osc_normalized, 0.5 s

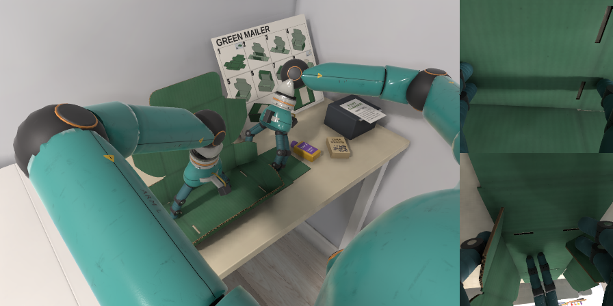R 536 -190 39, -9 50 -86, -100 -6 7, 86, tips 0 -53 145, 12 50 146, -12 50 147. L 531 4 18, 18 -1 -98, -1 100 -1, 126, tips 0 73 146, 12 -72 147, -12 -72 146. Base. Camera 62 297 617, 60 -49 -64, -62 -78 2

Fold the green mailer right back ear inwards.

[-0.151, 0.247, -0.039, -0.116, -0.120, -0.056, -0.32, 0.000, 0.004, 0.007, 0.000, 0.000, 0.000, 0.000, 0.000, 0.000, 0.000, 0.000, 0.000, 0.000, 0.000, 0.000, -0.80, 0.000, 0.000, 0.000, 0.000, 0.007, 0.000, 0.000, 0.000, 0.000, 0.000, 0.000, 0.000]
